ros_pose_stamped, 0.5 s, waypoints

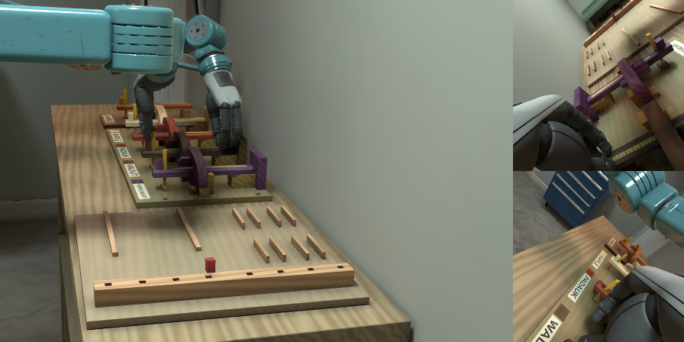R 441 93 84, 0 3 -100, 0 100 3, 10, tips 15 29 125, 15 65 125, 6 43 74. L 589 74 62, 1 -1 -100, -25 97 -1, 4, tips 15 -37 124, 21 -57 126, 4 -55 124. Base. Camera 232 -1303 424, 29 92 -28, 96 -29 4
right_pose: {position: {x: 0.4414, y: 0.0929, z: 0.0837}, orientation: {x: 0.002, y: 1.000, z: 0.016, w: 0.001}}
right_gripper: {position: 0.0101}
right_thumb: {thumb_x: 0.0154, thumb_y: 0.0288, thumb_z: 0.1248}
right_index: {index_x: 0.0151, index_y: 0.0647, index_z: 0.1253}
right_middle: {middle_x: 0.0062, middle_y: 0.0431, middle_z: 0.0741}
left_pose: {position: {x: 0.5889, y: 0.0739, z: 0.0623}, orientation: {x: -0.128, y: 0.992, z: -0.003, w: 0.003}}
left_gripper: {position: 0.0039}
left_thumb: {thumb_x: 0.0148, thumb_y: -0.0372, thumb_z: 0.1242}
left_index: {index_x: 0.0208, index_y: -0.0567, index_z: 0.1257}
left_middle: {middle_x: 0.0040, middle_y: -0.0554, middle_z: 0.1240}
base: {forward: 0.0000, left: 0.0000, turn_left: 0.000}

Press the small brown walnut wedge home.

right_pose: {position: {x: 0.4415, y: 0.0899, z: 0.0651}, orientation: {x: 0.006, y: 1.000, z: 0.017, w: 0.002}}
right_gripper: {position: 0.0098}
right_thumb: {thumb_x: 0.0152, thumb_y: 0.0289, thumb_z: 0.1248}
right_index: {index_x: 0.0159, index_y: 0.0648, index_z: 0.1253}
right_middle: {middle_x: 0.0062, middle_y: 0.0433, middle_z: 0.0743}
left_pose: {position: {x: 0.5883, y: 0.0768, z: 0.0471}, orientation: {x: -0.129, y: 0.992, z: 0.000, w: 0.000}}
left_gripper: {position: 0.0061}
left_thumb: {thumb_x: 0.0149, thumb_y: -0.0372, thumb_z: 0.1242}
left_index: {index_x: 0.0216, index_y: -0.0571, index_z: 0.1255}
left_middle: {middle_x: 0.0040, middle_y: -0.0594, middle_z: 0.1269}
base: {forward: 0.0000, left: 0.0003, turn_left: 0.000}
